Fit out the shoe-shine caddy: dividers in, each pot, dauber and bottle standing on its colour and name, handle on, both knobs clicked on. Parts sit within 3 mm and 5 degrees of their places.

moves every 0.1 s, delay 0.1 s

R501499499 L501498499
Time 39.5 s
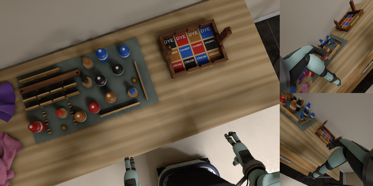C582 R586731232500600500479500598081t513490603i518589604m503590605e663687228 L501725212500600500521500402081t513510603i518411604m503410605e459715141

R508499501
R517499503500501500500
R529499506500502500500
R541499510500503500500
R548500511500504500500
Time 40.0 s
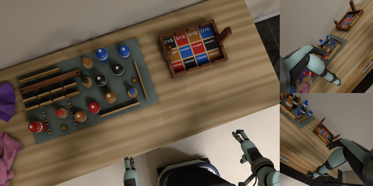C582 R597731235500600500482500598081t513490603i518589604m503590605e676691225 L500725212500600500521500402081t513510603i518411604m503410605e460715141

R551500512500505500500
R551500512500506500500
R551500512500507499500
R551500513500507499500
R551500513500506499500
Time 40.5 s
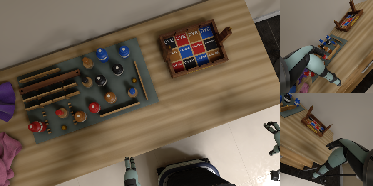C582 R625732242499600499493501600081t513490603i518589604m503590605e701702210 L501725212500600500521500402081t513510603i518411604m503410605e459715140

R552499513501506499500
R552499513501507499500
R551500512500507499500
R551500513500506499500
R549500512500505500500
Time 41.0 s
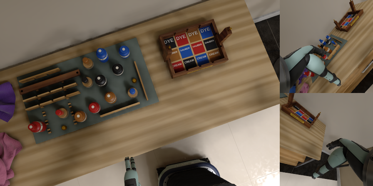C582 R653732250500600500504501600081t513490603i518589604m503590605e714713191 L501725212500600500521500402081t513510603i518411604m503410605e460715141

R546499512501504500500
R538499510501503499500e506511484
R527499506500502499500
R515499503
R506499501
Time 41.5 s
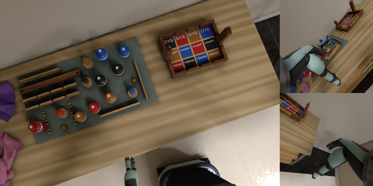C582 R671733254499600499509501600081t513490603i518589604m503590605e718718182 L501725212500600500521500402081t513510603i518411604m503410605e460715140

hold
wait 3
R500498499
R500497498
hold
hold
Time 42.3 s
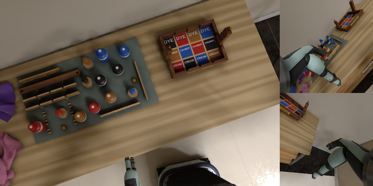C582 R671733254500600500509500600081t513490603i518589604m503590605e718718182 L501725212500600500521500402081t513510603i518411604m503410605e460715140

R500498499
L499499499
L496498502499500499500
L490496507498500497500
L483495512498501496500
L474495517497501495500
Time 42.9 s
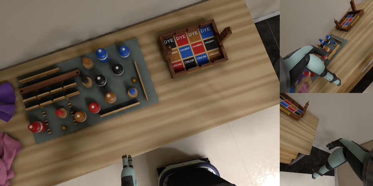C582 R672732254500600500509500600081t513490603i518589604m503590605e718718182 L497724215504600497520496402081t513510603i518411604m503410605e460714141

L464495521497500493500
L454496522498499493500e499500505
L442499522499498494500e499501505
L432502519501496495500
L422506512502494496500
